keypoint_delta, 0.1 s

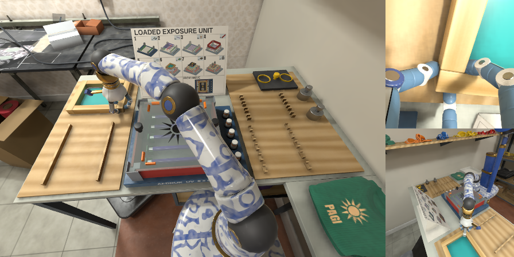R -329 550 535, -16 98 14, 23 -10 97, 30, tips 0 -22 146, 22 13 147, -20 11 147. Base. Head -5 53. Camera 580, 0 80 60, 100 0 0

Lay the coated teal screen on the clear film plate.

R500499500503498516496501485t500531480i461477468m538479468 B500500500 E499500
